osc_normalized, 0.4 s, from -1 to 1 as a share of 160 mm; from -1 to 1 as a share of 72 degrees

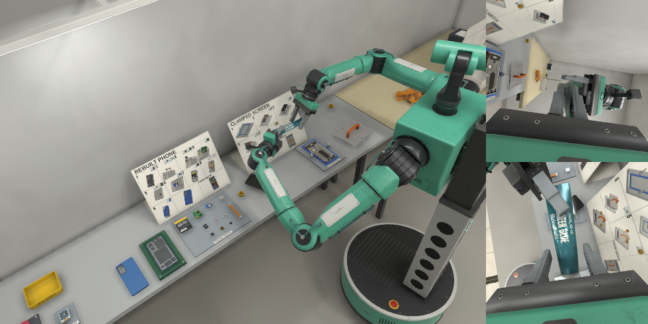R 569 177 295, 12 49 -86, 97 -26 -1, 54. L 591 250 292, 20 -98 0, -1 -1 100, 10. Base. Camera -225 1181 1357, 54 -45 -71, -71 -70 -9

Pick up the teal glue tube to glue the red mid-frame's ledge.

[0.004, -0.001, 0.012, 0.000, 0.000, 0.000, 0.02, -0.002, 0.003, -0.005, 0.001, 0.002, 0.000, 0.87, 0.000, 0.000, 0.000]
